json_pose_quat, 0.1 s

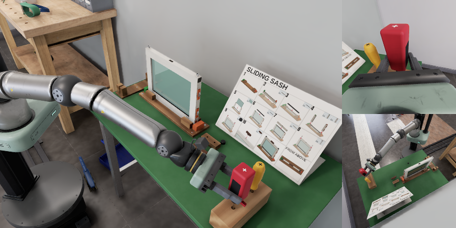R 941 -279 160, 91 -33 -27, -34 -94 0, 51. Base. Camera 834 -702 742, -14 76 -63, 98 18 0
{"arm": {"position": [0.941, -0.279, 0.160], "rotation": [0.105, 0.784, -0.138, 0.596], "gripper": 0.051}, "base": [0.000, 0.000, 0.000]}

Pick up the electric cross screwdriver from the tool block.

{"arm": {"position": [0.941, -0.279, 0.185], "gripper": 0.041}}
